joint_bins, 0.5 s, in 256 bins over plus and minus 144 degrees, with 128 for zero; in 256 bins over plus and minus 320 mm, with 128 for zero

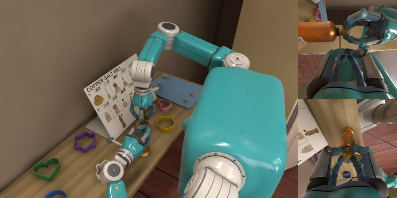R joints 94 39 -73 117 -81 88 170, 339 -63 1024, 0 0 -100, -29 96 0, 21, tips 0 -16 123, 17 0 123, 0 18 123, -18 0 123. L joints 20 30 -35 118 -64 48 -22, 302 -5 1020, -17 -98 9, 70 -5 71, 6, tips 0 10 123, 10 0 124, 0 -10 123, -9 0 123. Torso joints 458. Base. Camera 56 627 1697, 28 -74 -62, -93 -36 1

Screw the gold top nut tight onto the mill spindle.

127 127 130 128 127 130 95 71 128 124 128 132 128 129 128 131 129 125 128 129 128 128 128 128 128 128 128 13 128 128 128 128 128 128 128 128 128 128 128 128 128 128 128 128
